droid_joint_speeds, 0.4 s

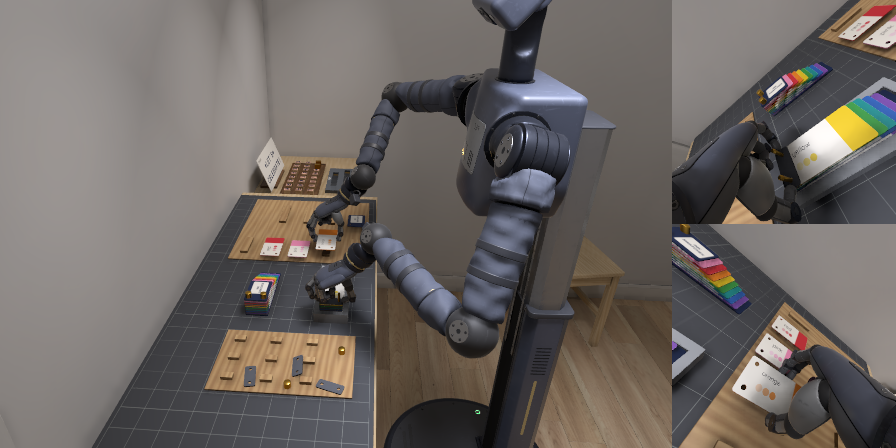R joints 72 57 -118 116 14 -55 98, 459 -247 60, 0 0 -100, 100 -4 0, 55, tips 15 12 125, 24 81 125, 6 82 125, -10 41 60, -22 40 55. L joints 15 25 -53 114 -3 -80 55, 433 74 54, 0 0 -100, -100 5 0, 33, tips 16 -14 109, 16 -79 109, 6 -43 68, -10 -41 60, -22 -41 55. Torso joints 876. Base. Camera 390 1066 802, 3 -88 -47, -100 -3 0

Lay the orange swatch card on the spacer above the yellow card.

[0.00, 0.00, 0.00, 0.00, 0.00, 0.00, 0.00, 0.58, 0.000, 0.000, 0.000, 0.000, 0.000, 0.000, 0.000, 0.000, 0.000, 0.000, 0.000, 0.000, 0.000, 0.000, 0.000, 0.00, 0.00, 0.00, 0.00, 0.00, 0.00, 0.00, 0.63, -0.002, 0.013, 0.007, -0.004, -0.016, 0.012, 0.000, 0.000, 0.000, 0.000, 0.000, 0.000, 0.000, 0.000, 0.000, 0.000, 0.000, 0.000, 0.000]
